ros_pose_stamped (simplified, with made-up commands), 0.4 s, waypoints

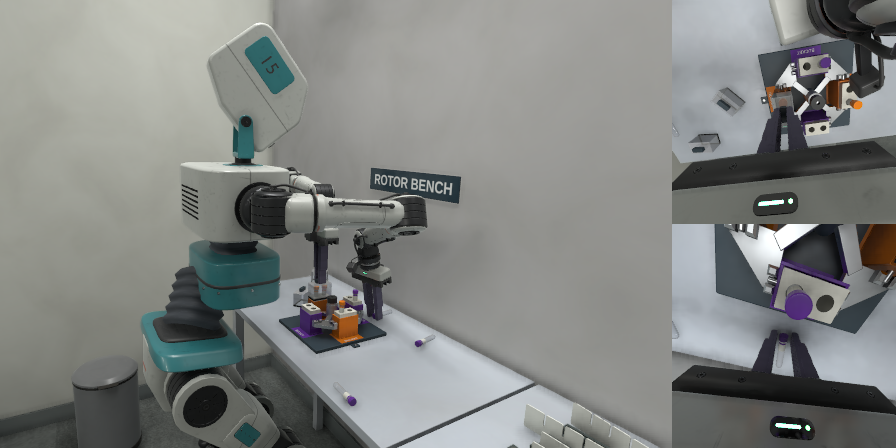R 479 -53 710, 19 3 -98, -15 99 0, 25. L 316 16 830, 0 -1 -100, 0 -100 1, 11. Base. Camera -306 -1068 1232, 52 84 -18, 85 -52 3
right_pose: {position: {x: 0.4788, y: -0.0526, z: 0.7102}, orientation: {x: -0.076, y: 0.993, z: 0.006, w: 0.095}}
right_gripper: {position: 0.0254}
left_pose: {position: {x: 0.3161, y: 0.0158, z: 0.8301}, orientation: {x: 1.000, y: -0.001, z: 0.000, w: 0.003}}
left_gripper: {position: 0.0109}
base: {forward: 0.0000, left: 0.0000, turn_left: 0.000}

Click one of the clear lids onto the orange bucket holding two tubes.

right_pose: {position: {x: 0.4788, y: -0.0527, z: 0.7101}, orientation: {x: -0.076, y: 0.993, z: 0.006, w: 0.095}}
left_pose: {position: {x: 0.3162, y: 0.0158, z: 0.8221}, orientation: {x: 1.000, y: -0.001, z: 0.000, w: 0.003}}
left_gripper: {position: 0.0073}
base: {forward: -0.0001, left: 0.0000, turn_left: 0.000}
